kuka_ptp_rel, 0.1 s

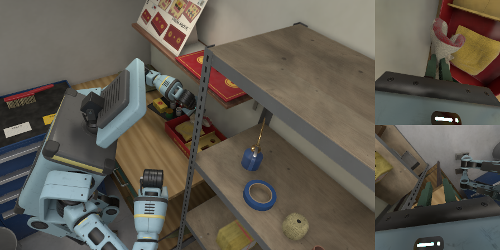R joints 105 51 -61 137 -83 109 -10, 352 -210 151, 0 0 -100, -100 -8 0, 26. L joints 129 56 -99 101 -121 88 -10, 607 398 152, 42 40 -81, -70 -42 -57, 9. Torso joints 370. Base. Camera 354 -795 1182, 12 72 -68, 99 -9 9

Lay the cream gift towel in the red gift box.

L: PTP_REL {A1 -0.86, A2 0.53, A3 -0.05, A4 2.24, A5 0.29, A6 0.61, A7 1.65}
L: GRIP(4.2)
